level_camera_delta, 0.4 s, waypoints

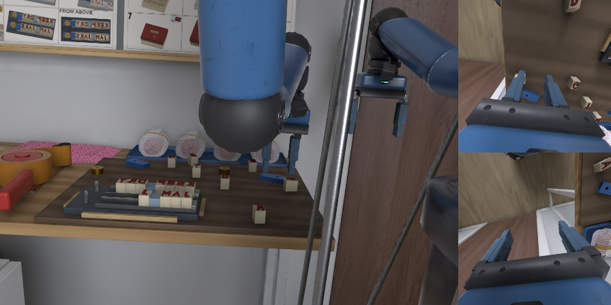R 335 151 853, 0 100 0, -100 0 6, 94. L 112 218 746, -1 100 0, -100 -1 6, 41. Base. Camera 288, 1 25 97, 100 -6 0

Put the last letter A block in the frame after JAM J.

R500500500 L534501517500471498500 B500500500
